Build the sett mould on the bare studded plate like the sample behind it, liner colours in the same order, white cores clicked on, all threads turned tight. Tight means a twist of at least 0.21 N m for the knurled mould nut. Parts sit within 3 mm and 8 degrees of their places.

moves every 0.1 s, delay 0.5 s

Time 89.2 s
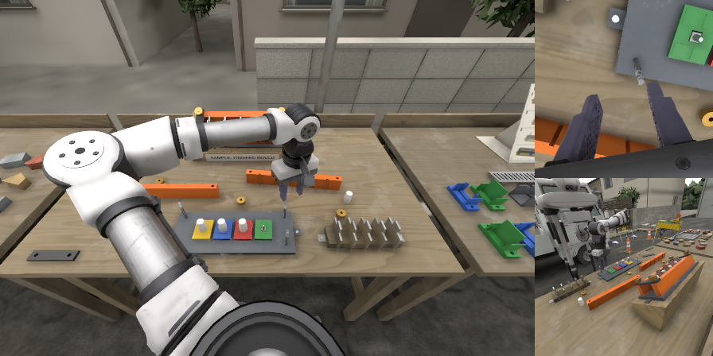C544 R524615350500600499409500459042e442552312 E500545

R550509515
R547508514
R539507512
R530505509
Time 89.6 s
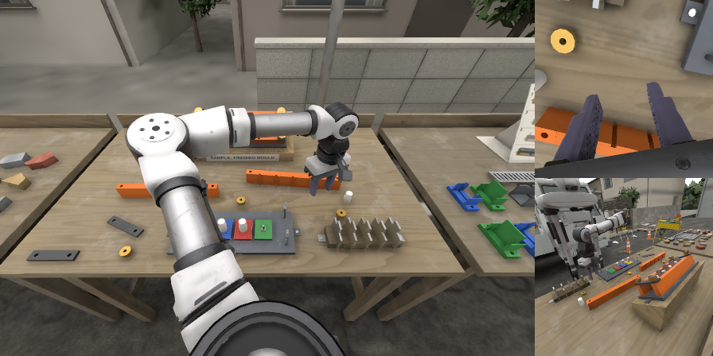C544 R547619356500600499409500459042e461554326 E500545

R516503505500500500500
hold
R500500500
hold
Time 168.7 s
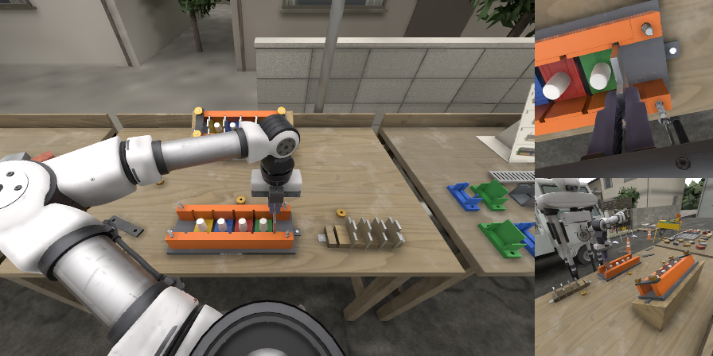C544 R506614334500600500600500499005e425552292 E500545

R500505500
R500505500
R500505500
R500504499
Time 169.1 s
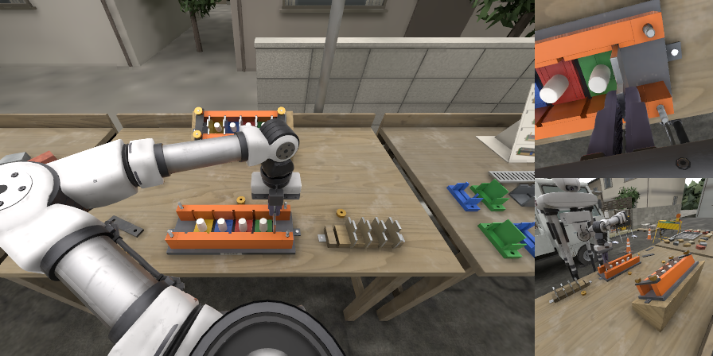C544 R506616334500600500600500499005e425553292 E500545

R500504499
R500505500
R500505500
R500505500
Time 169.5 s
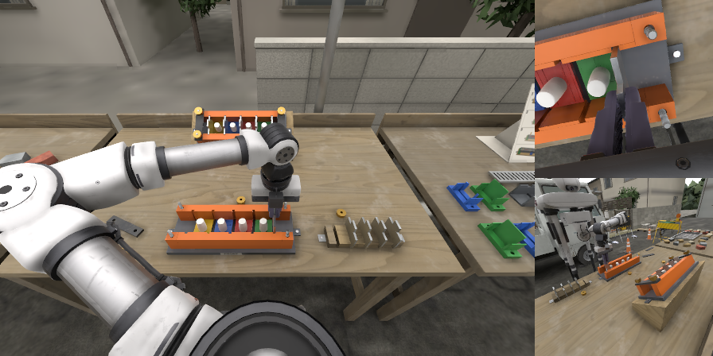C544 R506619334500600501600500499005e425554292 E500545

R500504500
R501504500
R500505500
R500505500
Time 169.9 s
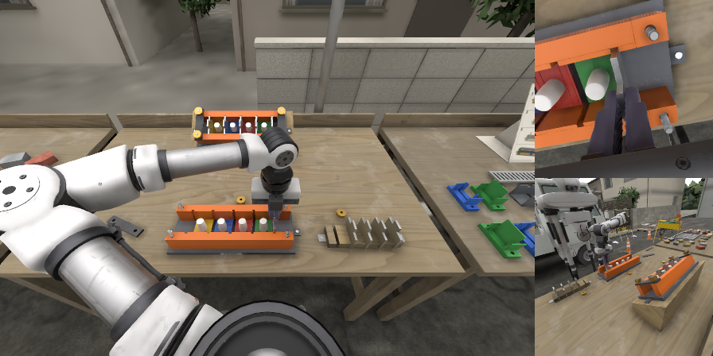C544 R506621334500600501600500499005e425555293 E500545

R500504500
R500504500
R500505500
R500504500
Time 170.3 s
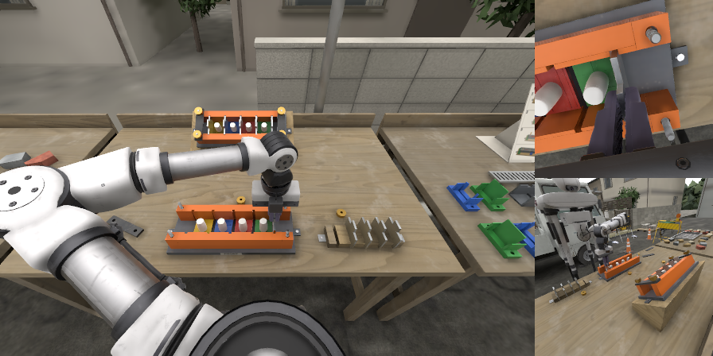C544 R506623334500600500600500499005e425556293 E500545

hold
hold
R500500500
hold
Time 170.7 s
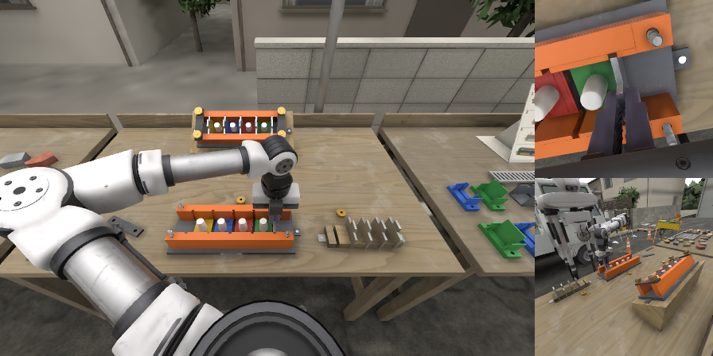C544 R506625334500600500600500499005e425557294 E500545

hold
hold
hold
hold
hold
hold
R500500500500500500511
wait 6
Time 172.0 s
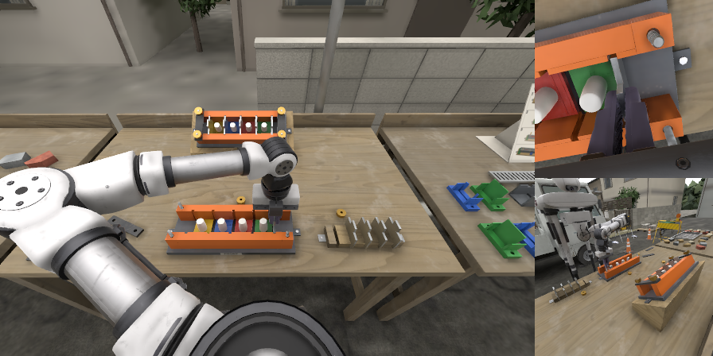C544 R506626334500600500600500499005e425557294 E500545

hold
R500489500
R504480500500500500506
R517480499
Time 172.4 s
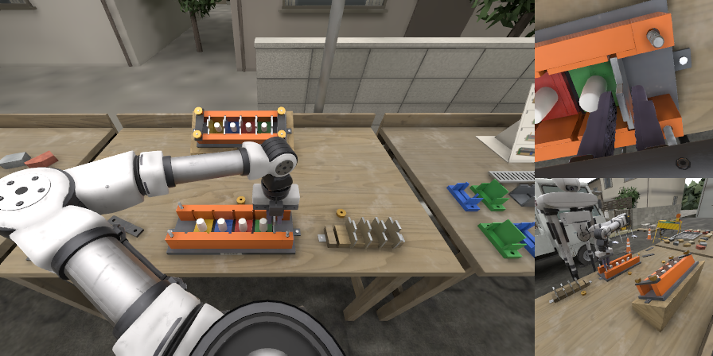C544 R506626334500600500600500499016e425557294 E500545

R532485499
R542492499
R547497499
R548499499
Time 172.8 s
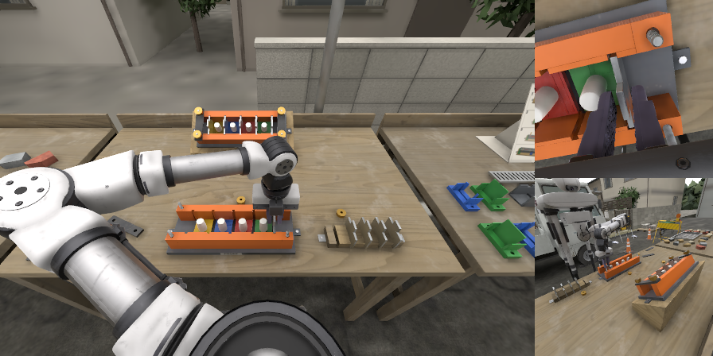C544 R506623334500600501600500499016e425555293 E500545

R548499499
R548499498
R548499498
R546499499
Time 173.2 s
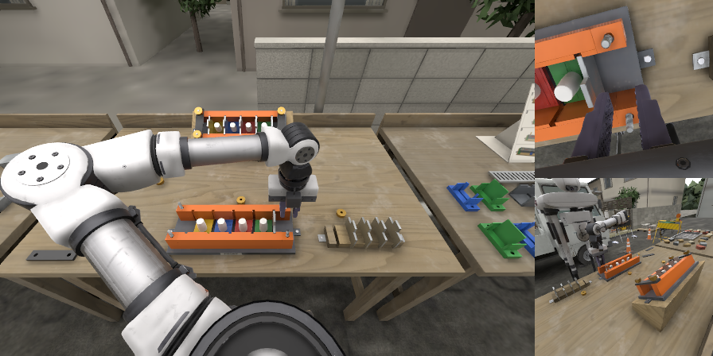C544 R520617333500600500600500499022e437550306 E500545

R543499499
R535499499e533504517
R527499499e524504512
R515500500e513502506
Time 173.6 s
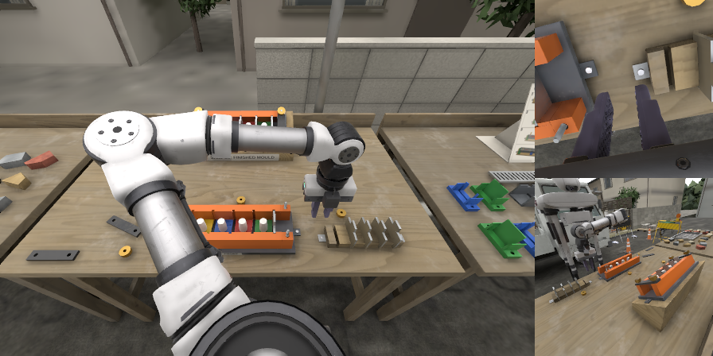C544 R542617332500600500600500499022e455548320 E500545

Re504499501
hold
hold
R499507494499500500500
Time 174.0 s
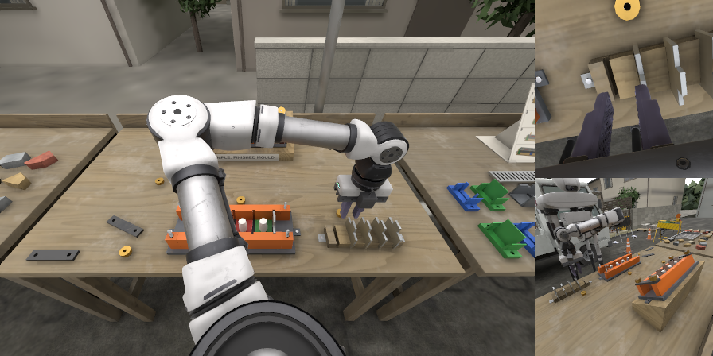C544 R559616332500600500600500499022e469548328 E500545

R499515489
R499520492
R500520497
R500517499
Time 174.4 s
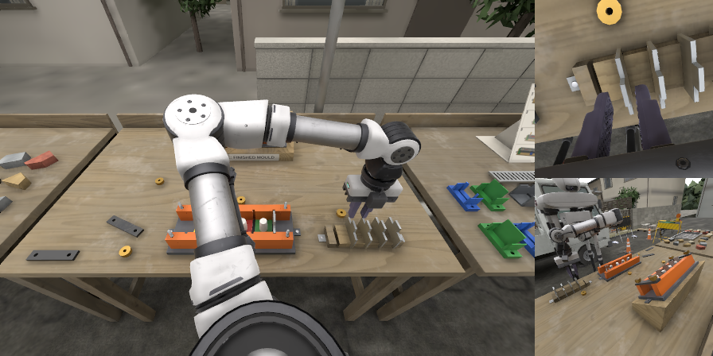C544 R561616332500600500600500499022e471548328 E500545

R500512499
R500506500
hold
R500500500
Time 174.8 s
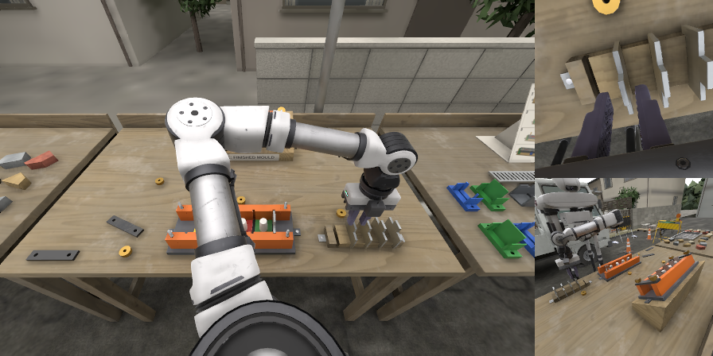C544 R561623329500600500600500499022e471551329 E500545

R500500500500500500478
hold
hold
hold
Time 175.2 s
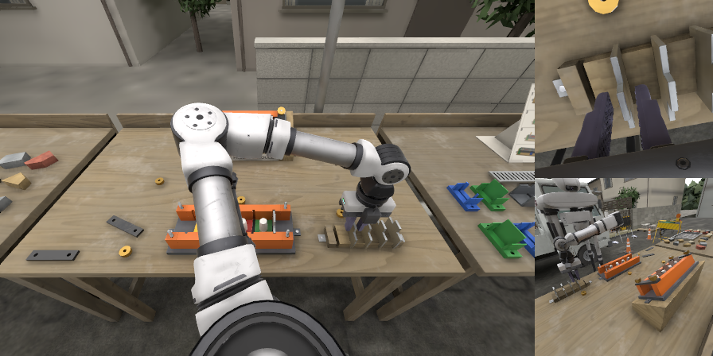C544 R561627328500600499600500499022e471552330 E500545

hold
hold
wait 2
R500490500
R498480500
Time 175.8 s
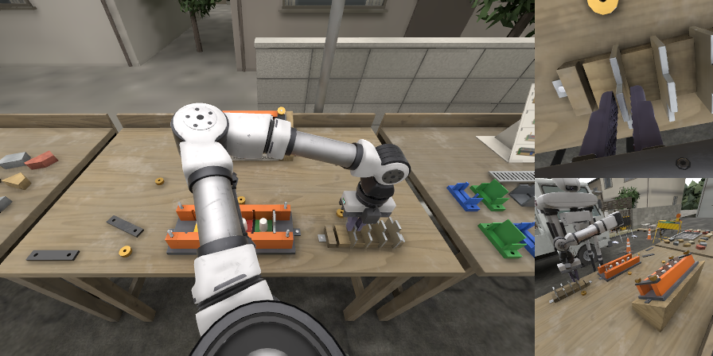C544 R561627328500600499600500499006e471552330 E500545

R488473501
R476471502
R465474503
R457479503e457507480
R454481503e454517479
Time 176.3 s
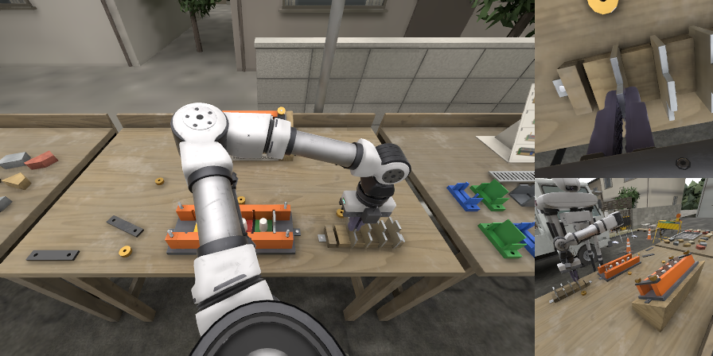C544 R561624328500600499600500499005e470550329 E500545

R453481504e457513475
R453481503
R453482503
R452487503
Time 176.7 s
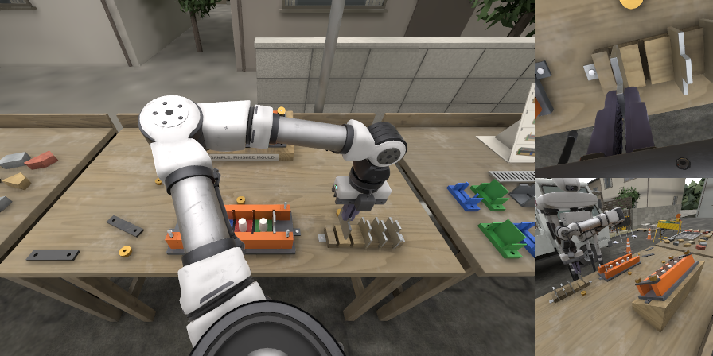C544 R549613330500600500600500499005e456548321 E500545

R451492504e467501461
R451499504e469504460
R452505503
R455511503
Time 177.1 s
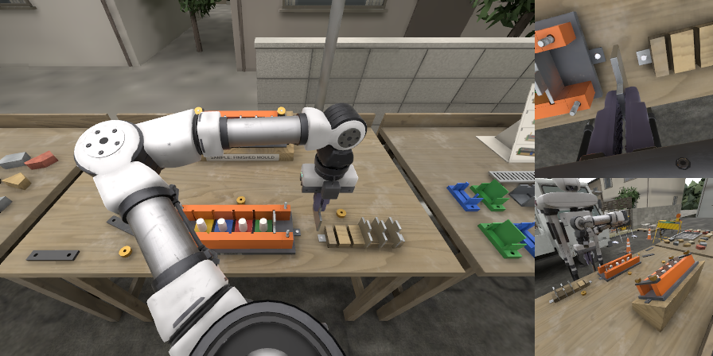C544 R529605331500600500600500499005e438551308 E500545

R460514503
R471515502
R482515501500500500500
R492510501
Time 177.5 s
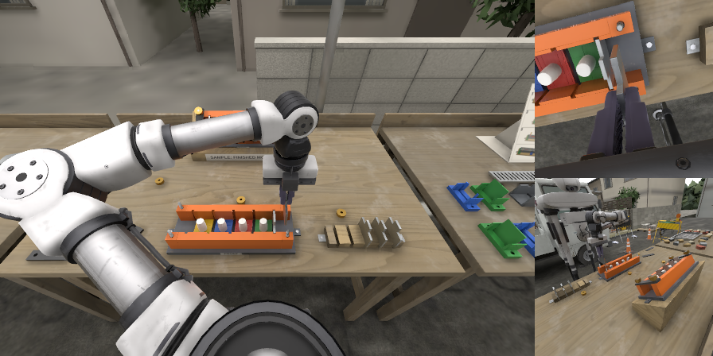C544 R507603333500600500600500499005e424554292 E500545

hold
R500499500
hold
hold
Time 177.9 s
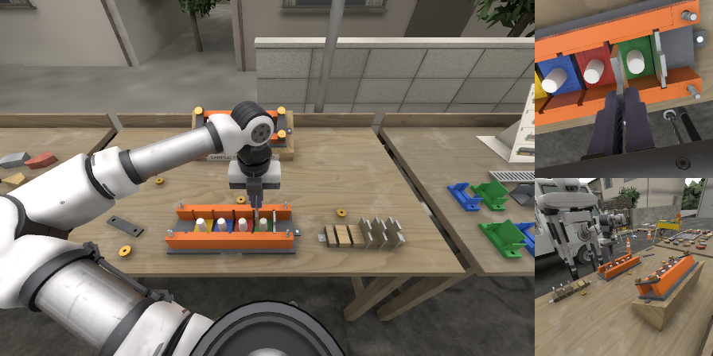C544 R492609334500600499600500499005e418560282 E500545

R499502499
R499504499
R500505500
R500505500
R500505500
